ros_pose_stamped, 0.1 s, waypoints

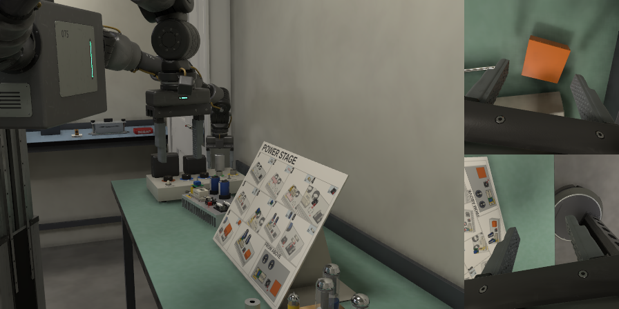R 440 -267 313, 0 0 -100, -82 -58 0, 60. L 358 799 56, 0 0 -100, 99 12 0, 80. Base. Camera 648 -1159 490, -12 97 -19, 99 12 -1
right_pose: {position: {x: 0.4402, y: -0.2671, z: 0.3127}, orientation: {x: -0.888, y: 0.460, z: -0.001, w: 0.001}}
right_gripper: {position: 0.0598}
left_pose: {position: {x: 0.3580, y: 0.7986, z: 0.0559}, orientation: {x: -0.664, y: -0.748, z: 0.002, w: 0.000}}
left_gripper: {position: 0.0798}
base: {forward: 0.0000, left: 0.0000, turn_left: 0.000}

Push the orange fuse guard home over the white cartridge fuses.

right_pose: {position: {x: 0.4400, y: -0.2674, z: 0.3127}, orientation: {x: -0.888, y: 0.460, z: -0.001, w: 0.001}}
left_pose: {position: {x: 0.3582, y: 0.7983, z: 0.0540}, orientation: {x: -0.665, y: -0.747, z: 0.000, w: 0.001}}
